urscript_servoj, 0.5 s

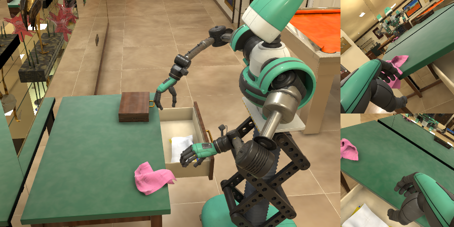R joints 51 74 -63 128 56 -55 55, 416 -179 952, -11 22 -97, 99 14 -8, 45, tips 15 17 124, 21 77 125, 4 77 125, -13 77 122, -27 79 109. L joints 56 49 -117 128 -30 -88 116, 345 108 834, 45 -4 -89, -89 -5 -45, 48, tips 15 -16 124, 21 -78 125, 4 -78 125, -13 -79 122, -28 -81 109. Torso joints 317. Base. Camera 531 1254 1806, -8 -84 -53, -100 9 0
servoj([0.8972, 1.2852, -1.1033, 2.2400, 0.9708, -0.9642, 0.9673]) # right
rq_move(136) # right
set_thumb([0.015, 0.017, 0.124]) # right
set_index([0.021, 0.077, 0.125]) # right
set_middle([0.004, 0.077, 0.125]) # right
set_ring([-0.013, 0.077, 0.122]) # right
set_little([-0.027, 0.079, 0.109]) # right
servoj([0.9821, 0.8466, -2.0491, 2.2399, -0.5313, -1.5289, 2.0216]) # left
rq_move(128) # left
set_thumb([0.015, -0.016, 0.124]) # left
set_index([0.021, -0.078, 0.125]) # left
set_middle([0.004, -0.078, 0.125]) # left
set_ring([-0.013, -0.079, 0.122]) # left
set_little([-0.028, -0.081, 0.109]) # left
set_torso([0.317])
set_base([0.000, 0.000, 0.0000])

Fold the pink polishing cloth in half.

servoj([0.9826, 1.1141, -1.0675, 2.1491, 1.0574, -1.0547, 0.9537]) # right
rq_move(129) # right
set_thumb([0.015, 0.016, 0.124]) # right
set_index([0.021, 0.078, 0.125]) # right
set_ring([-0.013, 0.078, 0.122]) # right
set_little([-0.027, 0.080, 0.109]) # right
servoj([0.8986, 0.9321, -2.1295, 2.1029, -0.8354, -1.6024, 2.2133]) # left
rq_move(119) # left
set_thumb([0.015, -0.014, 0.124]) # left
set_index([0.021, -0.080, 0.125]) # left
set_middle([0.004, -0.080, 0.125]) # left
set_ring([-0.013, -0.081, 0.122]) # left
set_little([-0.028, -0.083, 0.109]) # left
set_base([0.000, 0.000, -0.0002])
